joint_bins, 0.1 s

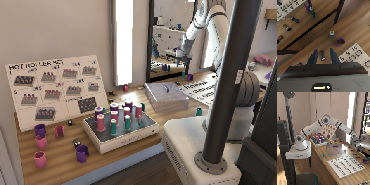R joints 12 50 75 -3 27 4, 802 -168 132, 46 -12 -88, -26 -97 0, 40. Torso joints 489. Base. Camera -446 467 533, 88 -23 -41, -24 -97 3

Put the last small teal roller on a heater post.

132 140 107 135 136 117 92 128 128 128 128
